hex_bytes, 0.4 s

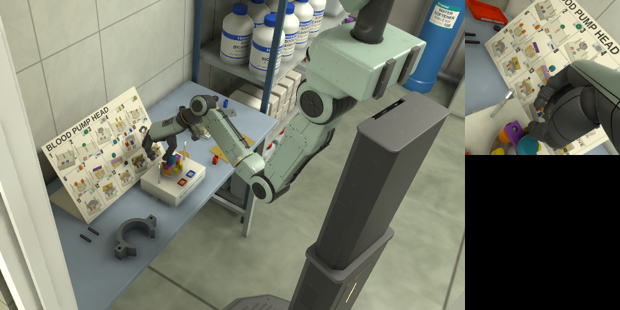R -150 1121 1184, -9 100 0, -100 -9 -1, 24, tips 24 37 148, 31 80 150, 7 80 150, -13 52 67. Base. Camera 1257, 7 68 73, 100 -10 0

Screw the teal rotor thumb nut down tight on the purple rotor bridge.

7A96AF7DE800800800BF67D17DA7F9800800800800800800800800800800800800
